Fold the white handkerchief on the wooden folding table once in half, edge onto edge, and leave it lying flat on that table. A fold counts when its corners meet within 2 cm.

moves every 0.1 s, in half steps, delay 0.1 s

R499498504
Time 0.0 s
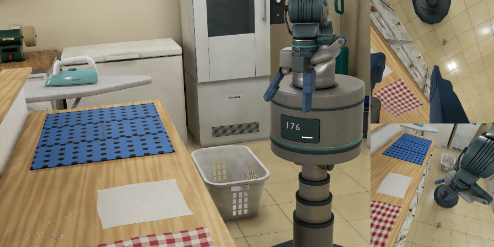C518 R570596549500600501582500443090e594488630

R485504508
R462516513498500500495
R432532520498500498500
R411542526498500498496
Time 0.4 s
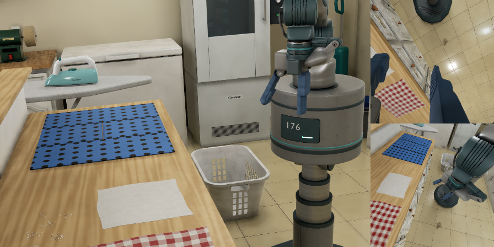C518 R566598550500600500582500443085e593489630

R399548530
R396550531498500500497
R398550532498500500500
R399550530498500500497
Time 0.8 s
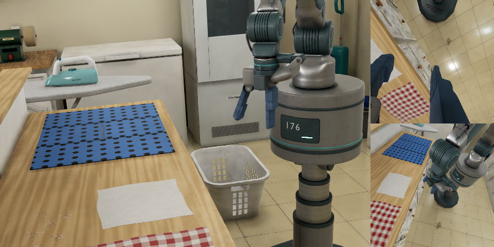C518 R546608555502600499582498443078e583493629

R399548530498500500500
R397548529498500500497
R399548530498500500500
R399550530498500500496
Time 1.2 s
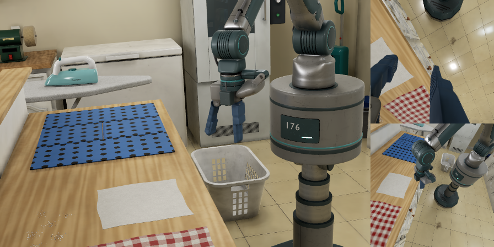C518 R525619561504600498582496443072e570499627

R399550530498500500500
R399550530498500500497
R399548528498500500500
R399548528498500500497
